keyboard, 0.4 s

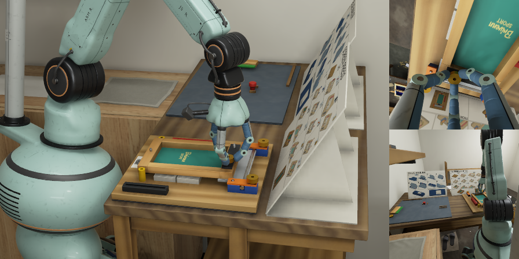R 56 688 1320, 0 100 0, 39 0 92, 20, tips 0 -17 146, 17 8 146, -16 9 146. Base. Camera 766, -1 42 91, 100 3 0

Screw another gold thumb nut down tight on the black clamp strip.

> e51 x15
